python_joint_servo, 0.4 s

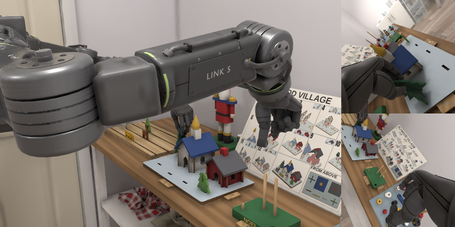R joints 68 82 -62 98 101 -62 -22, 501 -400 1047, 0 0 -100, 83 56 0, 24, tips 13 14 91, 14 65 91, 5 36 62, -9 34 55, -18 33 50. L joints 70 41 -85 60 121 -58 -80, 600 224 871, 8 -4 -100, -16 99 -5, 13, tips 13 -27 105, 20 -52 105, 5 -52 105, -8 -33 54, -18 -34 48. Torso joints 745. Base. Camera 114 -908 1280, 35 90 -27, 93 -38 -4
right.servo_j([1.183, 1.433, -1.077, 1.709, 1.758, -1.081, -0.379])
right.gripper.move(0.024)
right.move_thumb(0.013, 0.014, 0.091)
right.move_index(0.014, 0.065, 0.091)
right.move_middle(0.005, 0.036, 0.062)
right.move_ring(-0.009, 0.034, 0.055)
right.move_little(-0.018, 0.033, 0.050)
left.servo_j([1.220, 0.723, -1.482, 1.042, 2.109, -1.006, -1.397])
left.gripper.move(0.013)
left.move_thumb(0.013, -0.027, 0.105)
left.move_index(0.020, -0.052, 0.105)
left.move_middle(0.005, -0.052, 0.105)
left.move_ring(-0.008, -0.033, 0.054)
left.move_little(-0.018, -0.034, 0.048)
torso.move(0.745)
base.move(0.000, 0.000, 0.000)

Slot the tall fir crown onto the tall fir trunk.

right.servo_j([1.185, 1.432, -1.076, 1.709, 1.757, -1.083, -0.378])
right.gripper.move(0.025)
right.move_thumb(0.013, 0.013, 0.091)
right.move_middle(0.005, 0.037, 0.062)
right.move_little(-0.018, 0.033, 0.049)
left.servo_j([1.312, 0.742, -1.520, 1.062, 2.112, -1.091, -1.330])
left.move_index(0.019, -0.053, 0.105)
left.move_ring(-0.008, -0.034, 0.055)
left.move_little(-0.019, -0.034, 0.049)
